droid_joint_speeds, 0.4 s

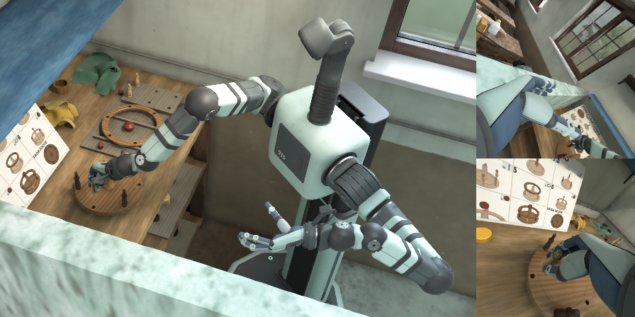R joints 119 -11 -9 84 30 -20 92, 603 -329 121, 34 -4 -94, -4 -100 2, 10, tips 12 27 104, 20 50 105, 4 50 105, -8 36 47. L joints 151 104 64 142 36 1 33, 421 217 445, 34 -93 10, -92 -31 25, 81, tips 13 10 103, 18 -89 104, 3 -89 105, -11 -90 102. Torso joints 757. Base. Camera 1026 869 1553, -44 -54 -72, -83 55 9

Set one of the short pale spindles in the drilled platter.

[-0.17, 0.01, 0.01, -0.08, 0.02, 0.07, 0.05, 1.00, 0.000, 0.000, 0.000, 0.000, 0.000, 0.000, 0.000, 0.000, 0.000, 0.000, 0.000, 0.000, 0.00, 0.00, 0.00, 0.00, 0.00, 0.00, 0.00, 0.00, 0.000, 0.000, 0.000, 0.000, 0.000, 0.000, 0.000, 0.000, 0.000, 0.000, 0.000, 0.000, 0.000, 0.000, 0.000, 0.000]
